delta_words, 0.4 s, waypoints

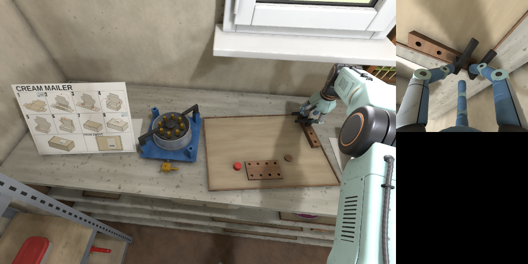R 504 633 554, 11 98 17, -5 -17 99, 34, tips 0 -25 146, 21 12 146, -21 12 146. Base. Camera 1545, 0 81 59, 100 0 0

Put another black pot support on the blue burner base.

R left 1 down 16 tipright 1 close 9t500504500i497498500m504498500
